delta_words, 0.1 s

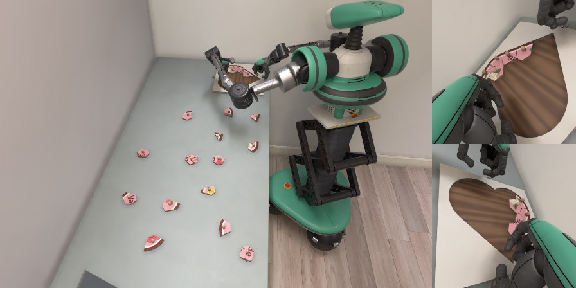R 252 1055 1596, -1 100 -1, -73 0 69, 10, tips 17 29 106, 18 65 108, 7 43 74, -10 40 66, -22 39 59. L 46 1057 1603, 0 100 0, -42 0 -91, 10, tips 18 -29 107, 18 -65 108, 6 -43 74, -10 -40 66, -22 -39 59. Base. Camera 1942, 0 70 71, 100 0 0

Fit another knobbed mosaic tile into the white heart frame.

R right 1 tipaway 0 open 1t500500500i500500500m500500500r500500500l500501499 L right 1 up 1 tipaway 0 open 1t500500500i500500500m500500500r500500500l500500500 B461518555
